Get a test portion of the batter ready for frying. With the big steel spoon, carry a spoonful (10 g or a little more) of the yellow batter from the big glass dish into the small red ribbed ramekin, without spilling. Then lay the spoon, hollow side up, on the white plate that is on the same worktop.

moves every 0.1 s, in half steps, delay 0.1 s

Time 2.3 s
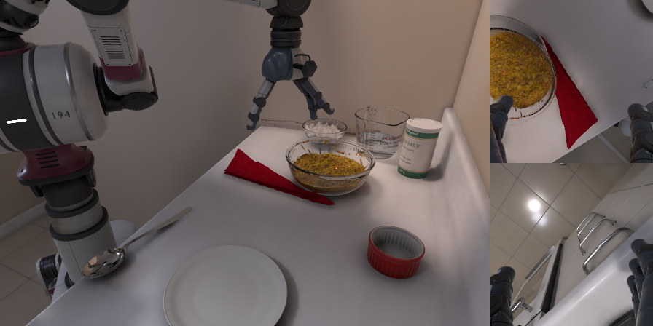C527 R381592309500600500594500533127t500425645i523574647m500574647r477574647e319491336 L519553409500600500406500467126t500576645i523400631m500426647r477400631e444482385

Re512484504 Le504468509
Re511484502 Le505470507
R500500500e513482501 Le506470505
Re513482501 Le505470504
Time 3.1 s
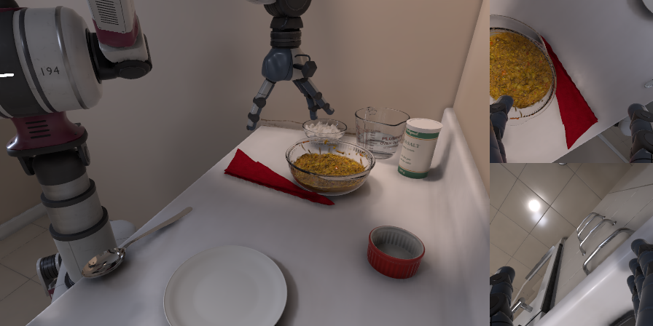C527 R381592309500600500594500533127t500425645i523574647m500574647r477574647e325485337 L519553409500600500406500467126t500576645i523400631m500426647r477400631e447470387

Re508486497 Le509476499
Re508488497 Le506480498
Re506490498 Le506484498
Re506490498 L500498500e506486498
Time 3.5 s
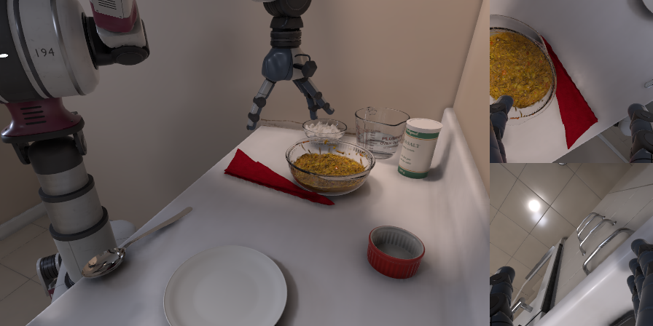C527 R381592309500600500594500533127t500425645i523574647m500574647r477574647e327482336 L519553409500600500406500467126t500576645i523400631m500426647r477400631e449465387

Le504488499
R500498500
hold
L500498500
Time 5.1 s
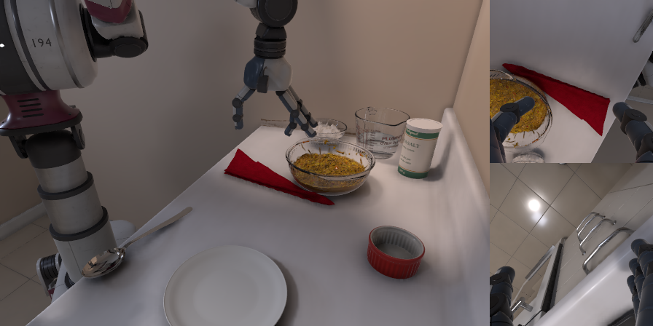C527 R381591309500600500594500533127t500425645i523574647m500574647r477574647e328480336 L509555405494599510404492526089t500558646i523400632m500450647r477400632e443460386

L462510481506562508500t500492500m500513485e468496496
L460510482504562509500t500491499m500512487e470492499
L461512483503562510500t500491496m500510492e479480512
L461512483503562510500t500490492m500510497e486468522
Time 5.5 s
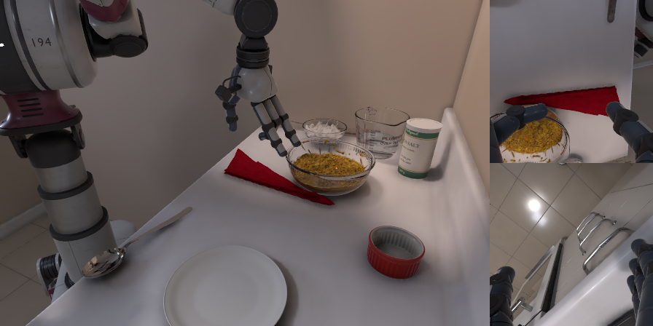C527 R381591309500600500594500533127t500425645i523574647m500574647r477574647e328480336 L499558401494598517430484570061t500548645i523400632m500469632r477400632e436458386

L461512483503562510500t500491489m500506499e494464529
L463510482501562509500t500487487m500505500e496464530
L463512482501560509500t500489490m500505500e493472525
L460512482500562510500t500491494m500504500e488480518
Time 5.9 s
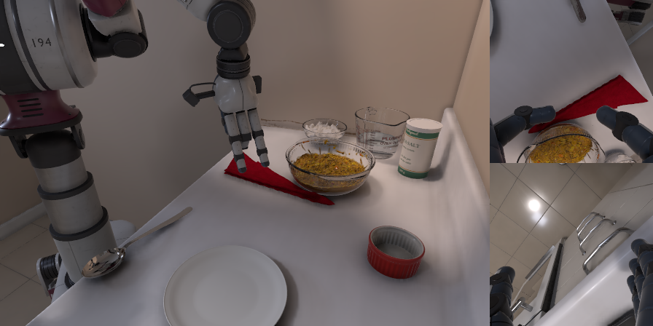C527 R381591309500600500594500533127t500425645i523574647m500574647r477574647e328480336 L491560398496598521469479593039t500534632i523400632m500477631r477400632e434452391

L460514482497562510500t500494498e489482515
L461514483497562510500t500495500
L461514483497562510500t500496501m500501500
L461514483497562510500t500493499i500499499m500508497r500499499
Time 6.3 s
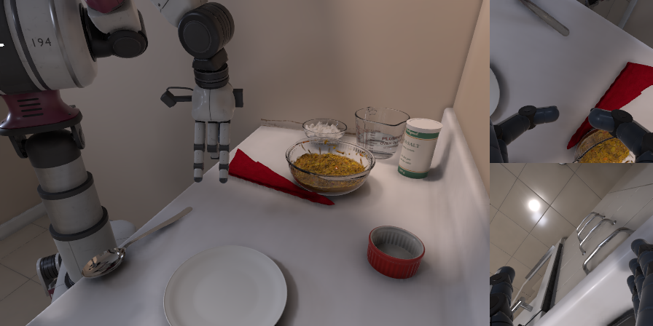C527 R381591309500600500594500533127t500425645i523574647m500574647r477574647e328480336 L483563394499598521515480597028t500526628i523400632m500480630r477400632e432448394

L461516483496560508500t500499500i500497497m500502499r500497497
L462516485494560509500t500495498i500499499m500508496r500499499e506484518
L462516485494562509500t500499501i500496496m500496502r500496496
L461516483493562510500
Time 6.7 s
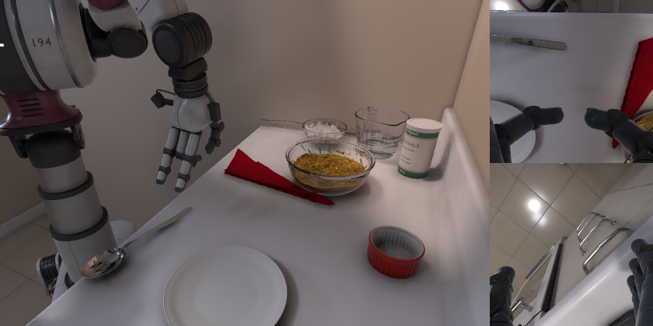C527 R381591309500600500594500533127t500425645i523574647m500574647r477574647e328480336 L475567391502598517557485581018t500522628i523401633m500486628r477401633e432444398

L461518483493562510500i500496496r500496496
L462518485491562509500
L462518485491562509500
L462518485491560509500
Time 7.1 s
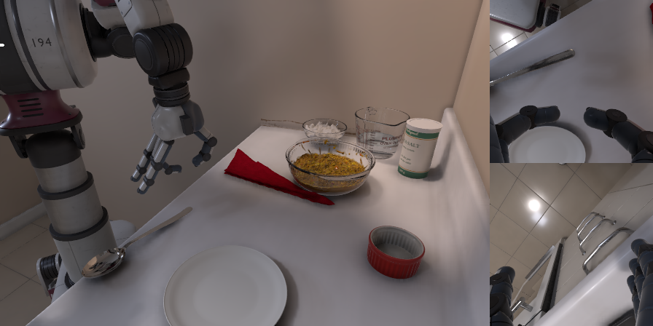C527 R381591309500600500594500533127t500425645i523574647m500574647r477574647e328480336 L467570387502599511588493547023t500522629i523402633m500481631r477402633e436442402

L464518484491560509500
L464520484490562507500i500496496r500496496
L462520485489562508500
L462520485489562508500
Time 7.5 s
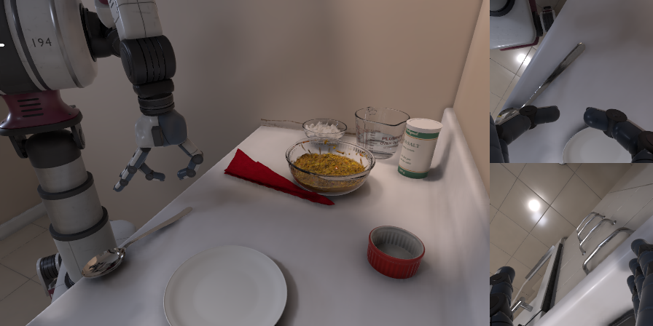C527 R381591309500600500594500533127t500425645i523574647m500574647r477574647e328480336 L460574384500600505600499509023t500522629i523402633m500481631r477402633e443441404

L465518486489560508500
L468518486489556505500i500496496r500496496
L469516488489550505500
L473514490492542506500
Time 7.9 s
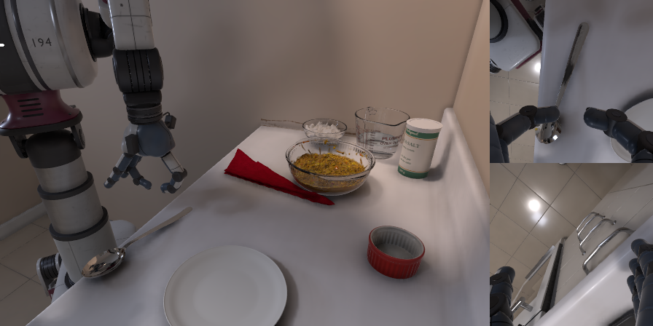C527 R381591309500600500594500533127t500425645i523574647m500574647r477574647e328480336 L451578380496600497592503461023t500522629i523402633m500481631r477402633e450443404

L479512491493534505500
L488508494497520502500i500496496r500496496
hold
hold
